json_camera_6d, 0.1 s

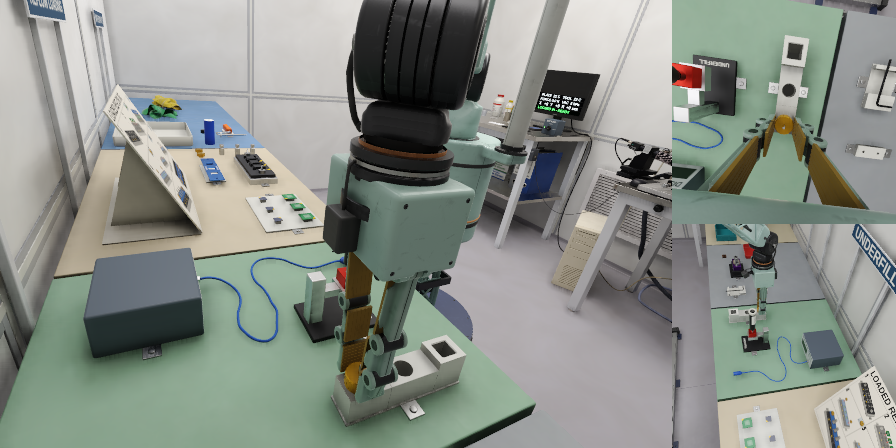R 30 167 421, -10 90 42, 43 42 -80, 34. Camera 394, 10 -90 -42
{"arm": {"position": [0.030, 0.167, 0.421], "rotation": [0.898, -0.098, 0.429, 0.428, 0.424, -0.798], "gripper": 0.034}}

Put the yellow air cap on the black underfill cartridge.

{"arm": {"position": [0.031, 0.157, 0.417], "rotation": [0.894, -0.101, 0.436, 0.436, 0.423, -0.795], "gripper": 0.030}}
